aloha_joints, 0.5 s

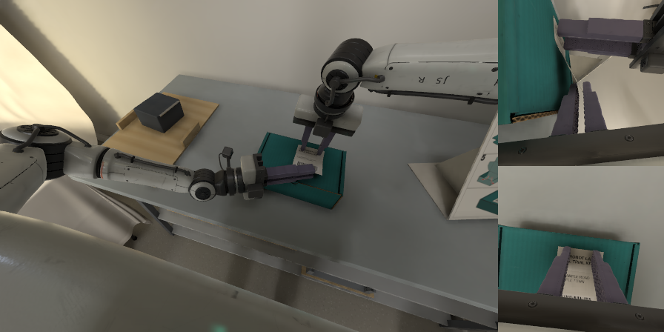R joints 106 13 -112 84 -87 69 75, 548 -40 95, 26 -2 -97, -7 -100 0, 35. L joints 61 46 -103 110 79 25 -111, 454 -37 102, 44 -90 0, 0 0 100, 9. Torso joints 343. Base. Head 17 52. Camera 141 22 485, 59 18 -79, 29 -96 0
[1.062, 0.803, -1.803, 1.919, 1.386, 0.433, -1.936, 0.07, 1.842, 0.225, -1.955, 1.470, -1.523, 1.209, 1.307, 0.27, 0.343, 0.000, 0.000, 0.000, 0.298, 0.908]

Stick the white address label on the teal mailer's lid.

[0.993, 0.866, -1.776, 2.073, 1.791, 0.332, -2.404, 0.07, 1.837, 0.225, -1.957, 1.466, -1.523, 1.206, 1.303, 0.27, 0.342, 0.000, 0.000, 0.000, 0.296, 0.907]
